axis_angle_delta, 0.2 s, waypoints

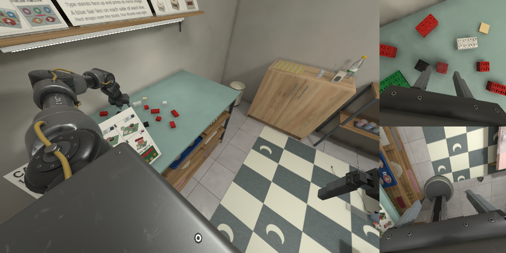R 351 -155 354, 0 0 -100, 0 -100 0, 110. L 362 870 67, 23 29 -93, 79 -62 0, 52. Base. Head 40 47. Camera 111 75 638, 52 43 -74, 64 -77 1

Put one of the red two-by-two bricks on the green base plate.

right position: 0.0 0.0 0.0
left position: 0.2 0.2 -1.1
base: 0.0 0.0 0.0
